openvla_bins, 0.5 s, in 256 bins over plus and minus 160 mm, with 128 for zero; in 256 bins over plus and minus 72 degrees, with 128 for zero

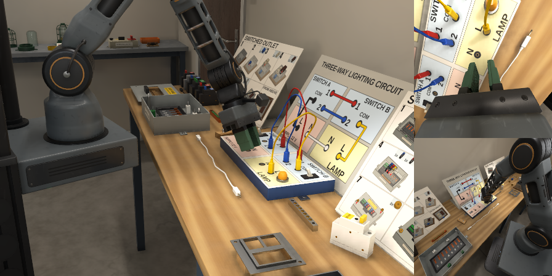R 111 16 1130, 35 94 2, -66 25 -71, 21. Base. Camera 492, 1 -94 -35

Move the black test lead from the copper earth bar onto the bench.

103 91 214 137 138 143 56 128 128 128
